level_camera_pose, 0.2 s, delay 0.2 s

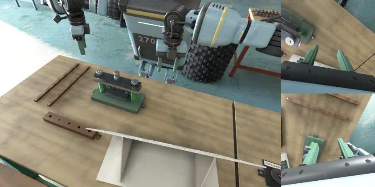R -262 409 703, -1 100 -1, -16 1 99, 55. L 126 409 558, -1 100 0, 100 1 -2, 55. Base. Camera 617, 3 71 71, 100 -4 0
R435602426499600499484501599055 L532602390499600500600501498055 B500500500

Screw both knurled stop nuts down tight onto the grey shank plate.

R433602428499600499484500599055 L534602390500600500600500498055
